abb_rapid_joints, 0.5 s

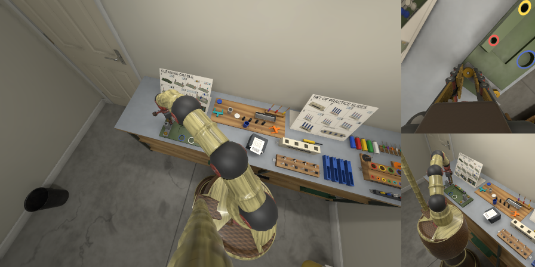R joints -55 56 24 55 1 44 98, 449 609 48, -1 0 -100, -69 -72 0, 25. Torso joints 409. Base. Camera 33 221 1015, 37 11 -92, 31 -95 1
MoveAbsJ [-55.2,56.3,24.2,55.3,1.0,43.7,98.1], vmax, fine, tool0;
g_MoveTo 25.0;
Set_torso [409.0];
Set_base [0.0,0.0,0.0];

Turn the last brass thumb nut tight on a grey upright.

MoveAbsJ [-55.3,56.4,24.1,55.4,0.5,43.9,164.3], vmax, fine, tool0;
g_MoveTo 35.2;
Set_base [0.0,-0.1,0.0];
